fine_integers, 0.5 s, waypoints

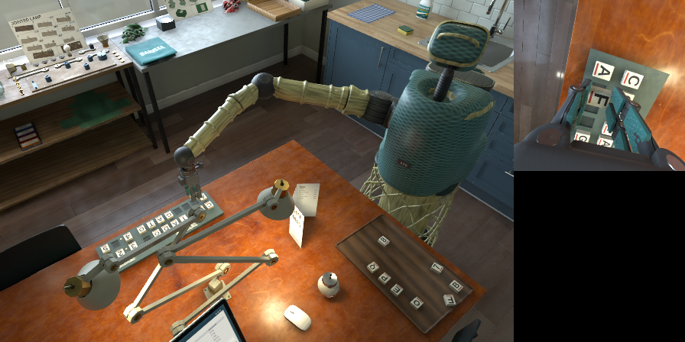R 822 -669 80, -1 0 -100, 18 98 0, 35. Base. Camera 1390 314 1301, -50 -50 -71, -68 73 -3
82223,-66943,7994,-2843,-31199,-20,3531,0,0,0

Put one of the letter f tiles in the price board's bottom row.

82520,-67520,5905,-2985,-31249,52,2146,-11,5,4
